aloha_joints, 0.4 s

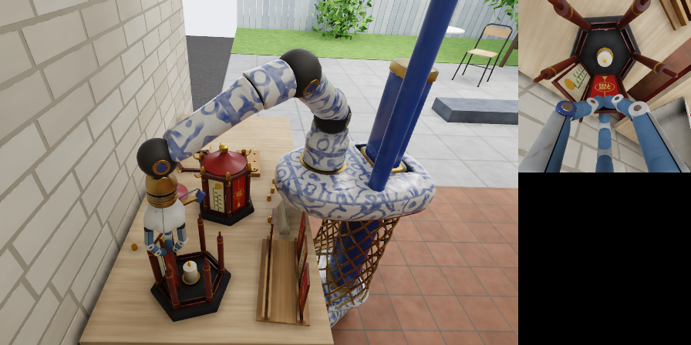R joints -50 49 -30 76 26 59 -77, 551 304 198, 6 3 -100, -5 100 2, 2, tips 0 -9 145, 6 2 145, -11 6 147. Torso joints 593. Base. Camera 439 778 765, -16 -79 -60, -98 17 4
[-0.870, 0.854, -0.529, 1.318, 0.454, 1.023, -1.337, 0.02, 0.000, -0.009, 0.145, 0.006, 0.002, 0.145, -0.011, 0.006, 0.147, 0.593, 0.000, 0.000, 0.000]

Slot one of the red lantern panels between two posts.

[-0.863, 0.865, -0.523, 1.299, 0.456, 1.022, -1.339, 0.00, 0.000, -0.001, 0.141, -0.006, 0.000, 0.139, 0.004, -0.004, 0.138, 0.593, 0.000, 0.000, 0.000]
